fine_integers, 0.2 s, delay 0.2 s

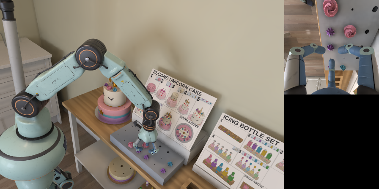R 456 -272 52, 0 0 -100, 98 -18 0, 36, tips 0 -26 132, 23 13 133, -22 13 132. Base. Camera 63 -872 845, 41 73 -54, 89 -44 8
45641,-27190,5214,-24071,-20127,33,3623,0,-2614,13238,2267,1304,13258,-2240,1329,13241,0,0,0

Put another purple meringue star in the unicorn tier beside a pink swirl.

45643,-28351,3536,-24059,-20220,17,3629,0,-2627,13241,2273,1315,13251,-2203,1288,13231,-11,20,1
